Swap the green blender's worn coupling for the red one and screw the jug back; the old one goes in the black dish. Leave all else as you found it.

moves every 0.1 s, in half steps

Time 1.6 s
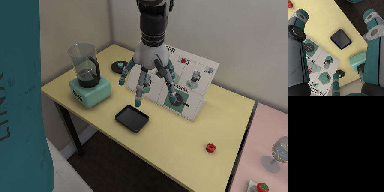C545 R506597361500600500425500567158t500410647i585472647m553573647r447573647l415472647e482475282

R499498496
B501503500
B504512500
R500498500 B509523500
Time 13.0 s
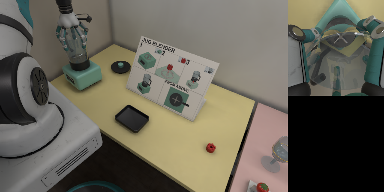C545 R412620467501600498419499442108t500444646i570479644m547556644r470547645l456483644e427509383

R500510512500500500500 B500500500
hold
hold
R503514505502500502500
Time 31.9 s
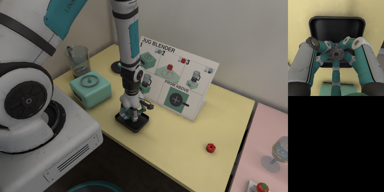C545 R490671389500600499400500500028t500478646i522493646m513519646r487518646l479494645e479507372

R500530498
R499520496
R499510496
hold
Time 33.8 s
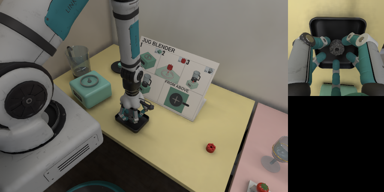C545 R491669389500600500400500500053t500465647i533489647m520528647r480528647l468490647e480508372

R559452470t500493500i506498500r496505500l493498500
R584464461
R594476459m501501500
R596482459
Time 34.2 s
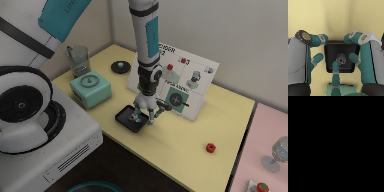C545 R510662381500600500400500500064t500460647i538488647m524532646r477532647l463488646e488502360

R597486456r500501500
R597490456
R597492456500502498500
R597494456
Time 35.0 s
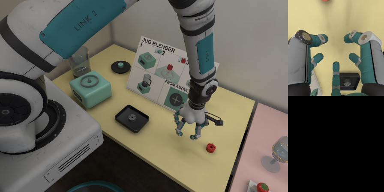C545 R553660362500600500400500501064t500460647i538488647m524532646r477533647l462488646e507507341

R596500459
R590502460
R582504463
R566506471
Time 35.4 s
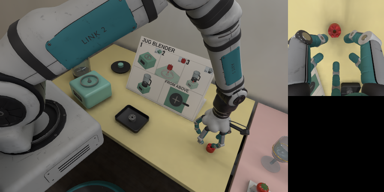C545 R572661354500600500400500501064t500460647i538488647m524532646r477533647l462488646e514515335

R549508478
R528506486
hold
hold
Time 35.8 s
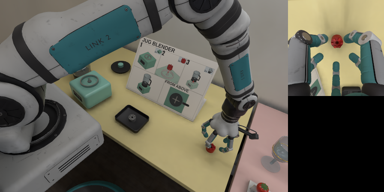C545 R578662351500600500400500501064t500460647i538488647m524532646r477533647l462488646e517519333

hold
hold
hold
R496498501
hold
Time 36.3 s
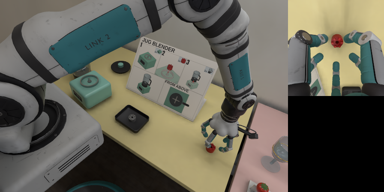C545 R577662352500600500400500501064t500460647i538488647m524532646r477533647l462488646e517519333

R496498501
hold
hold
R498518500t500503500i498501500m499498500r501497500l502500500
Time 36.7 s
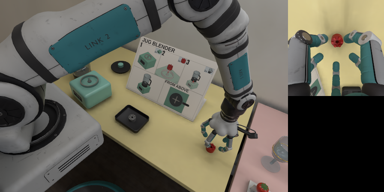C545 R577662352500600500400500501064t500460647i538488647m524532646r477532647l462488646e517519333

R496536501t500505500i495502500m497496500r503495500l504501500
R496546499t500505500
R498546498t500505500i495501500m497496500r503496500l504502500
R498540498t500505500i495501500m497496500r503496500l504501500
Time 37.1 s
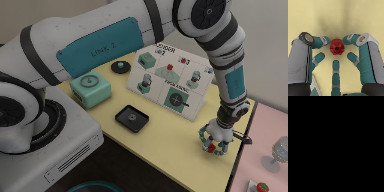C545 R577673352500600500400500501053t500466647i533489647m521528646r480528647l467489646e520526334

R498530500t500505500i495501500m497496500r503496500l504501500
R498514500t500505500i495502500m497496500r503496500l504501500
R498504498t500505500i495502500m497496500r503496500l504501500
Rt500505500i495502500m497496500r503496500l504502500
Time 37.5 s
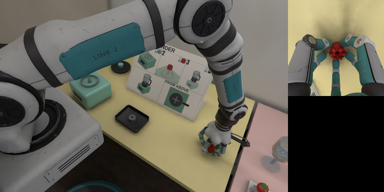C545 R577676352500600500400500501041t500472647i527491647m517523647r483523647l471490646e521530334

Rt500505500i495502500m497496500r503495500l504502500
Rt500505500i495502500m497496500r504495500l504502500
Rt500505500i495502500m497496500r504495500l504501500
Rt500501500i499500500m498498500r501499500l505501500
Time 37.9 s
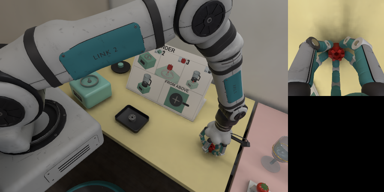C545 R577676352500600500400500501033t500477647i523493648m515520647r485520648l475492647e521530334

Rt500500499m500500499r501500499l505501500
Rm500500499l505501500
Rt500502499i497501499m499498499r502497499l501500500
Rt500511495i484505492m490487493r510486492l512504493
Rt500520489i472509483m483477484r517476483l524508484
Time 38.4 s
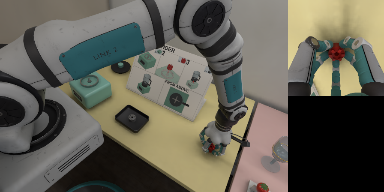C545 R577676352500600500400500501032t500477646i523493647m515520647r486519647l479493647e521530334

Rt500526485i465511475m478471476r522470475l532511476
Rr522472476l531511478
Rt500524486m479472477
hold
hold
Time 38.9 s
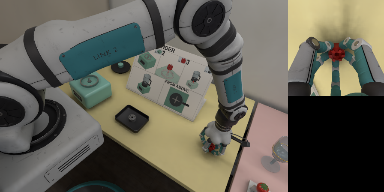C545 R577676352500600500400500501029t500479646i522494646m514519646r486517646l480493645e521530334

R491478504
R480458510500498500500
R458454523500496500500
R433460534500494500500
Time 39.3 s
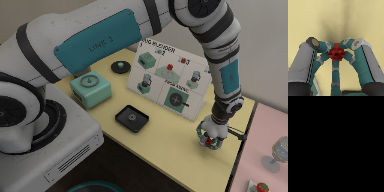C545 R570668356500600500400500499029t500479646i522494646m514519646r486517646l480493645e518522336

R417464543
R409466547500496500500
R408470549500494502500i466509476r523473476l530510479
R408472549500494502500
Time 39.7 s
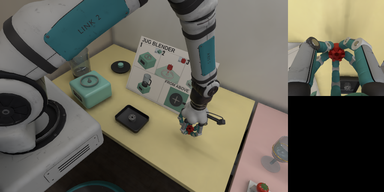C545 R551662366501600500400501495029t500479646i522494646m514519646r486518646l480493645e508511343

R407474547500496502500
R407476547500494500500
R406478549500494500500
R406478549500494502500
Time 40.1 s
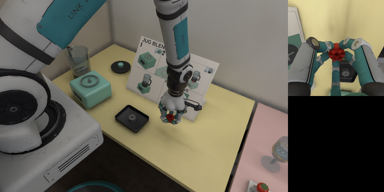C545 R530657378501600500400501491029t500479646i522493646m514519646r486518646l480494645e497502350

R408478549500494502500
R408478549500494502500
R406480549500494502500
R407480547502492502500
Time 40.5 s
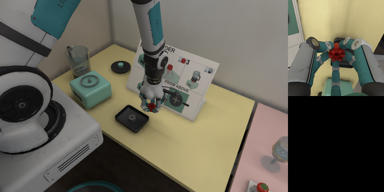C545 R510652389501600500401501486029t500479646i522493646m514519646r486518646l480494645e484497357

R407480547502492502500i465509475r524474476
R408482549500494502500
R408482549500494500500
R407482547500494500500
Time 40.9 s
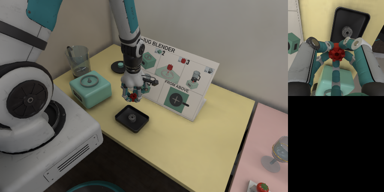C545 R489649400501600500402501481029t500479646i522493646m515519646r487518646l480494645e471493363

R405482547500494502500
R408482549500494502500
R408484549502494502500m477473476l529510479
R408484549502494502500
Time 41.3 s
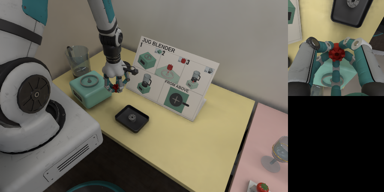C545 R469645411501600500403501477029t500479646i522493646m515519646r487518646l480494645e458491367

R408484549500494502500
R408484549500494502500
R407486547500494502500
R409488547500496502500
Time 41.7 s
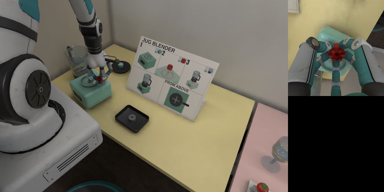C545 R448642423501600500404501472029t500479646i522493646m515519646r487518646l480494645e446492370

R419490543500496502500
R432494536500496502500
R454504523500496502500
R472510512502496500500
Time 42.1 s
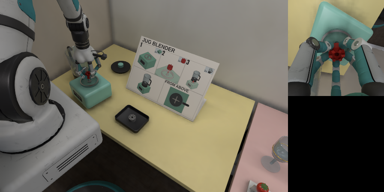C545 R435643430501600499405500470029t500479646i522493646m515519646r487518646l480494645e438495373

R488506502
R498500498500498502500
hold
hold
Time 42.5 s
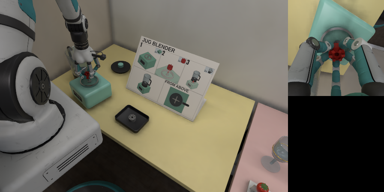C545 R434643431500600500405500468029t500479646i522493646m515519646r487518646l480494645e437496374

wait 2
R501498496
hold
R501498496
hold
Rt501523486m477473476l530509479
hold
